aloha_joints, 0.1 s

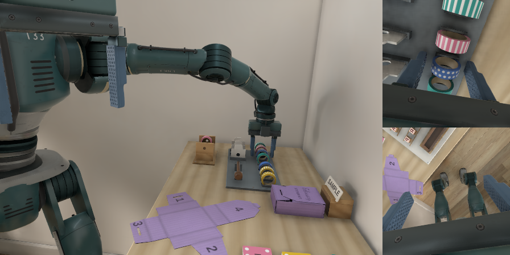R joints 114 12 -91 82 -67 98 -109, 443 -1 1130, 0 0 -100, 0 -100 0, 110. L joints 91 42 120 55 -109 -66 34, 275 726 835, 0 0 -100, 80 60 0, 59. Torso joints 392. Base. Camera 748 -107 1186, -69 67 -27, 70 72 2
[1.588, 0.733, 2.097, 0.964, -1.905, -1.145, 0.588, 0.54, 1.988, 0.216, -1.580, 1.435, -1.174, 1.703, -1.898, 1.00, 0.392, 0.000, 0.000, 0.000]

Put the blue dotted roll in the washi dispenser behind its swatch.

[1.590, 0.733, 2.095, 0.966, -1.904, -1.146, 0.587, 0.35, 1.989, 0.216, -1.580, 1.435, -1.174, 1.703, -1.898, 1.00, 0.392, 0.000, 0.000, 0.000]
